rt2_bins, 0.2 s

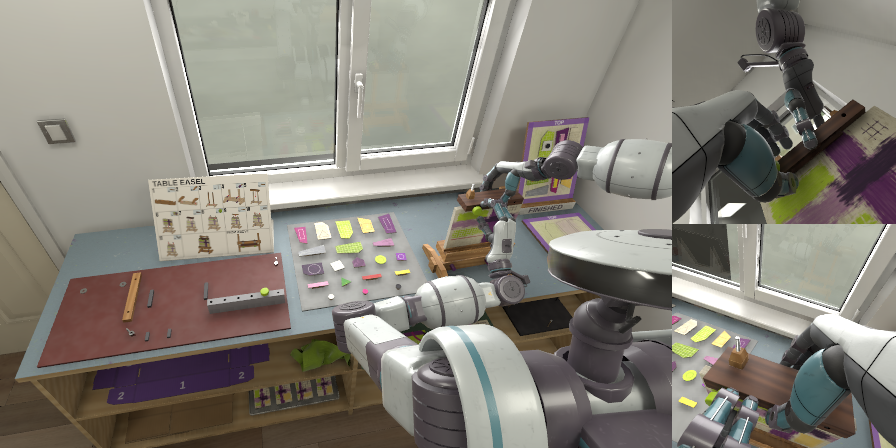R 796 -190 322, -5 34 -94, 99 14 0, 54, tips 21 15 153, 29 89 155, 6 89 154. L 730 -149 313, 99 15 -8, -10 16 -98, 36, tips 21 -29 153, 34 -85 154, 9 -86 154. Base. Camera -179 419 1112, 74 -8 -67, -9 -100 2

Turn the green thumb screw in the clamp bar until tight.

0 128 128 128 128 128 128 172 128 128 128 128 128 128 128 128 128 125 149 133 128 128 128 179 128 128 128 128 128 128 128 127 128 128 128 128
